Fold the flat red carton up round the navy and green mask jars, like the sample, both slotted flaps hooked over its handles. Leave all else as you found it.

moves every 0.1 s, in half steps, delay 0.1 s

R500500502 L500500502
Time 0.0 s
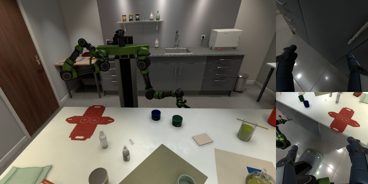C530 R397596563535575443415498447126t500425646i512574647m488574647e317620556 L605720512542561433415500447126t500575645i512426647m488426647e523709597

R500498502 L500498502
R502492502e502494498 L500492502e500494500
R502484502e500486498 L500484502e500486500
R501476504e500476498 L502476500e500476500
R500468504e500470498 L502468502e500466500
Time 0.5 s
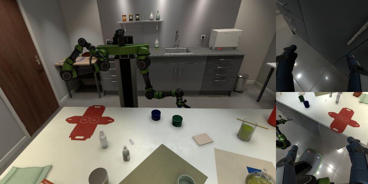C530 R398593563535575443415498447126t500425646i512574647m488574647e317618556 L605717512542561433415500447126t500575645i512426647m488426647e523707597

R500460504e500462498 L502460502e500458500
R500452502e502454498 L500450502e500450500
R500444502e502444498 L500444502e500446500
R502436502e502436496 L500436500e502444498
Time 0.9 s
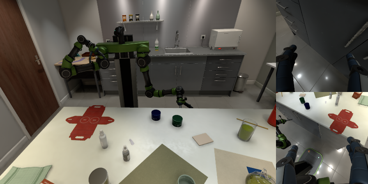C530 R397587563535575443415498447126t500425646i512574647m488574647e317611556 L605711512542561433415500447126t500575645i512426647m488426647e523700597

R502430502e500432498 L500430500e502444498
R502434502e500436498 L500434500e502444498
R500438502e500440498 L500438502e502444500
R500442502e500444498 L500442502e500444500
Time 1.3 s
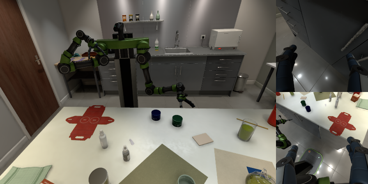C530 R398576563535575443415498447126t500425646i512574647m488574647e317600556 L605700512542561433415500447126t500575645i512426647m488426647e523691596

R500442502e500444498 L500442502e500444500
R500446504e500446498 L500446502e500444500
R501444504e500446498 L502446502e500444500
R501444504e500444498 L502444502e500444500
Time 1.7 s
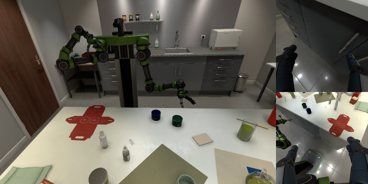C530 R398567563535575443415498447126t500425646i512574647m488574647e317591556 L605691512542561433415500447126t500575645i512426647m488426647e523682597

R500444502e502446498 L502444502e500444500
R500446502e502448498 L500444502e500444500
R500442502e502446498 L500442502e500444500
R502444502e502444498 L500444502e500444500
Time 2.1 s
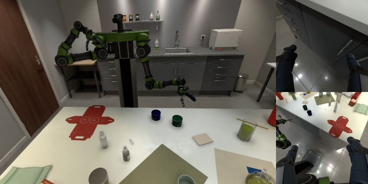C530 R397559563535575443415498447126t500425646i512574647m488574647e317582556 L605682512542561433415500447126t500575645i512426647m488426647e523673597

R502444502e502444498 L500444502e500444500
R501446504e502446498 L500446502e500444500
R500442504e500444498 L500442502e500444500
R500442504e500444498 L500442502e500444500
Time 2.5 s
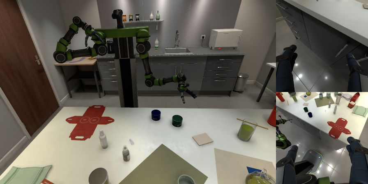C530 R398550563535575443415498447126t500425646i512574647m488574647e317573556 L605674512542561433415500447126t500575645i512426647m488426647e523664597

R500442502e502444498 L500442502e500444500
R500444502e502446498 L500444502e500444500
R500446502e502448498 L502446500e500444500
R502442502e502444498 L502444500e500444500
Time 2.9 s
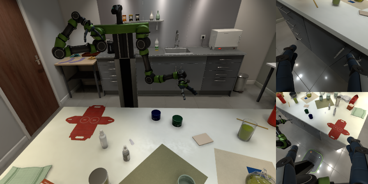C530 R397541563535575443415498447126t500425646i512574647m488574647e317564556 L605665512542561433415500447126t500575645i512426647m488426647e523655597

R501444504e502444498 L502444502e500444500
R501444504e502446498 L500444502e500444500
R500444504e500446498 L500442502e500444500
R500442502e502444498 L500442502e500444500
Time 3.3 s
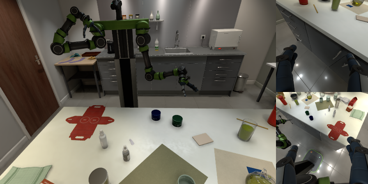C530 R398532563535575443415498447126t500425646i512574647m488574647e317555556 L605656512542561433415500447126t500575645i512426647m488426647e523646597

R500444502e502446498 L500444502e500444500
R500444502e502446498 L500444502e500444500
R501444504e502446498 L500444502e500444500
R501444504e502446498 L502444502e500444500
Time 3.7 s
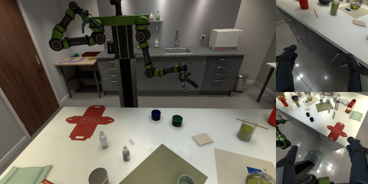C530 R397523563535575443415498447126t500425646i512574647m488574647e317546556 L605647512542561433415500447126t500575645i512426647m488426647e523637597

R501442504e502444498 L502442502e500444500
R500442504e502444498 L502442502e500444500
R500442502e502444498 L500442502e500444500
R500442502e502444498 L500442502e500444500
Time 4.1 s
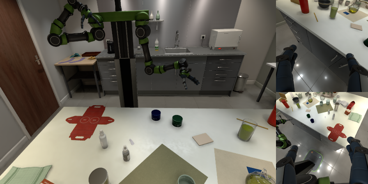C530 R397514563535575443415498447126t500425646i512574647m488574647e317537556 L605638512542561433415500447126t500575645i512426647m488426647e523628597

R502444502e502446496 L500444502e500444500
R501444504e502446498 L500444502e500444500
R501446504e502448498 L500446502e500444500
R500450504e500452498 L500450502e498444500
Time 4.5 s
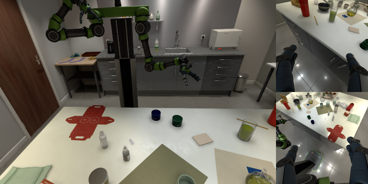C530 R398505563535575443415498447126t500425646i512574647m488574647e317528556 L605629512542561433415500447126t500575645i512426647m488426647e523619597

R500456504e502458498 L500456502e498444502
R500462502e502466498 L502462502e498454502
R500472502e502474496 L502470502e498466500
R502480502 L502480502e500480500
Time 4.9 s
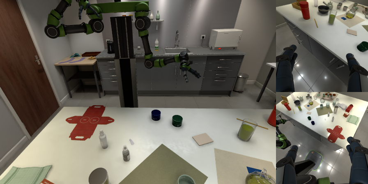C530 R397498563535575443415498447126t500425646i512574647m488574647e317522556 L605622512542561433415500447126t500575645i512426647m488426647e523611597

hold
R501494504
hold
hold
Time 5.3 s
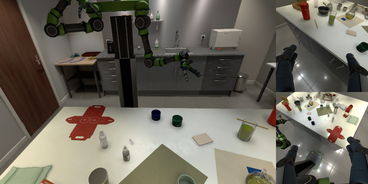C530 R398497563535575443415498447126t500425646i512574647m488574647e317521556 L605622512542561433415500447126t500575645i512426647m488426647e523610597

hold
B503499495
B511496482
B522492466
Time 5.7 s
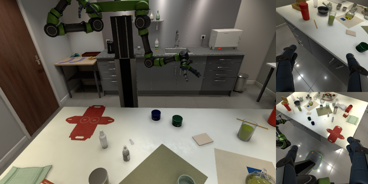C530 R396497564533574442414498448126t500425646i512574647m488574647e315521557 L603621508541561432414499449126t500575645i512426647m488426647e521610593

B531488451
B538485440
B543483432
B545482429
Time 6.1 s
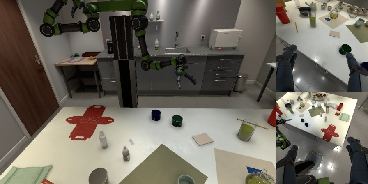C530 R380497558523575438407498463126t500425646i512574647m488574647e298521566 L574622469529561426407500464126t500575645i512426647m488426647e508610567

B543482430
B539484436
B533487445
B526490458
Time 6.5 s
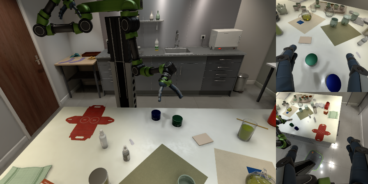C530 R359498556511575434402499482126t500425646i512574647m488574647e282521581 L533621431514561422402500482126t500575645i512426647m488426647e488610541

B516494474
L506500503 B506497490
hold
hold
